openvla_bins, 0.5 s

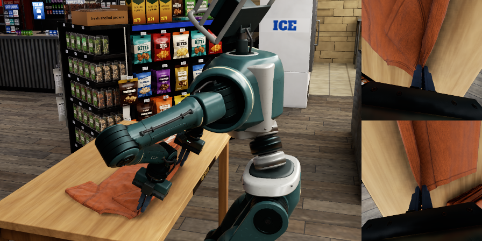R 0 167 1731, -36 86 37, -88 -44 16, 4. L -124 277 1384, -36 84 39, 88 46 -16, 4. Base. Camera 688, -2 -96 -29

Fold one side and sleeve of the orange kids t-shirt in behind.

128 128 128 128 128 128 69 128 128 128 128 128 128 69 128 128 128
